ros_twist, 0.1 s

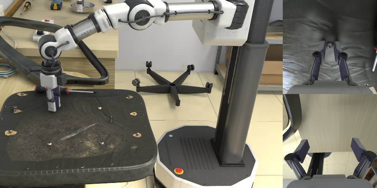R 680 -248 239, 0 0 -100, 0 -100 0, 96. L 720 442 92, -1 0 -100, -35 -94 0, 20. Camera 516 1561 767, -8 -87 -49, -100 6 5

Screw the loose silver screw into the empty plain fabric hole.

right_twist: {linear: {x: 0.000, y: 0.000, z: 0.000}, angular: {x: 0.00, y: 0.00, z: 0.00}}
right_gripper: {position: 0.096}
left_twist: {linear: {x: -0.002, y: 0.001, z: 0.004}, angular: {x: 0.03, y: -0.02, z: 2.21}}
left_gripper: {position: 0.020}
